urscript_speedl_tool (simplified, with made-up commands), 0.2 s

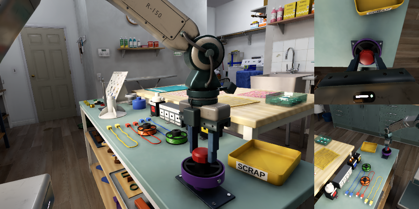R 96 206 391, 0 100 1, 57 1 -82, 45. Base. Camera 300, -1 21 98, 100 6 0

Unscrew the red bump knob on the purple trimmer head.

speedl(in_tool([0.000, -0.002, -0.010, -0.02, 0.00, -2.08]), a=5)
rq_move(172)
set_base([0.000, 0.000, 0.00])
